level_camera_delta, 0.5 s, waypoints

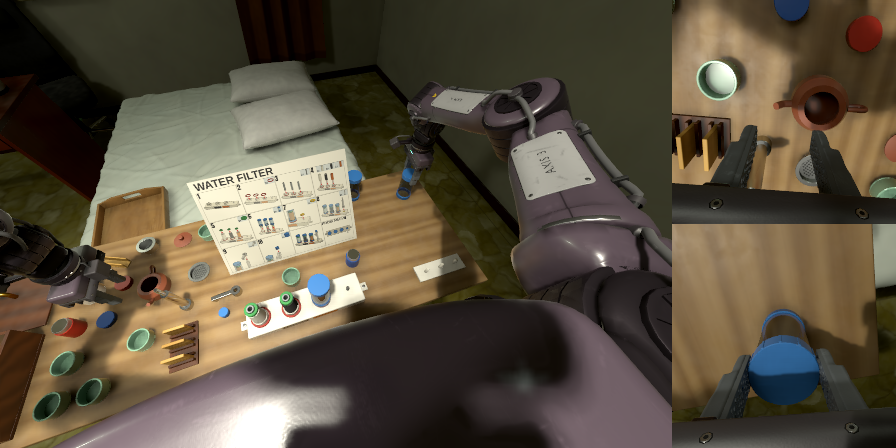R 260 598 587, 0 100 0, -19 0 98, 53. L -521 552 169, 0 100 0, -31 0 95, 44. Base. Camera 1483, 0 84 54, 100 0 0

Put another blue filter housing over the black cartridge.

R479434476501501500495 L500500500500500500500 B499500500
